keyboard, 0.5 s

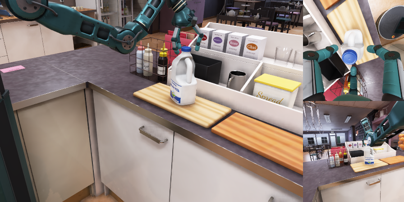R 141 264 1040, 8 100 -2, -98 9 19, 81, tips 0 -52 151, 41 24 152, -40 23 152. Camera 1430, 1 44 90, 100 -2 0

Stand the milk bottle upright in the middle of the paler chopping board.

> a3 r42 s2 thumb 0 6 1 index -1 0 0
